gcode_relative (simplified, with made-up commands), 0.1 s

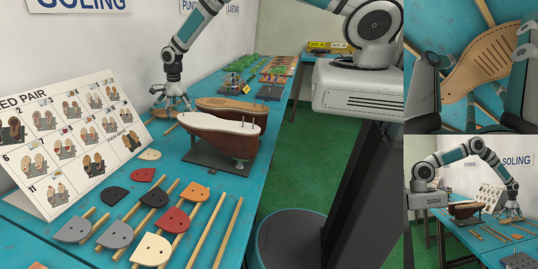R 692 -24 822, 0 0 -100, -3 -100 0, 83, tips 0 -50 146, 111 -36 131, 29 41 146, -28 39 146, -111 -36 131. Base. Camera 208 773 1209, 36 -80 -48, -91 -40 -1

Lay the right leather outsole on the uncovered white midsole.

G91 G1 X-0.2 Y0.1 Z0.3 A0.0 B0.0 C0.0 S67.7
M100 (index) -1.0 0.1 1.0
M100 (little) 2.2 0.9 1.5
